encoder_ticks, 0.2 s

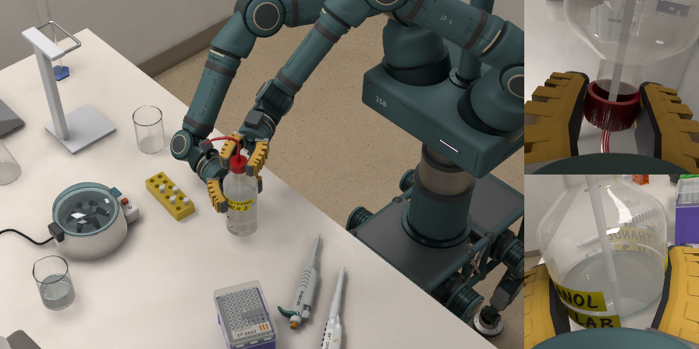R joints 20 70 8 69 62 78 41, 658 -89 997, 7 100 0, 100 -7 0, 67. L joints -62 75 -37 89 87 -55 -32, 658 -91 1093, 90 42 -11, -43 90 -1, 34. Torso joints 183. Camera 1452 915 2375, -45 -53 -72, -75 66 -2
2270,2843,2134,2830,2758,2938,2520,67,1347,2900,1628,3057,3040,1427,1686,34,183

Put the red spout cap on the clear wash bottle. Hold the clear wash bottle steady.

2270,2842,2134,2830,2758,2937,2519,62,1348,2901,1627,3057,3038,1428,1689,3,183
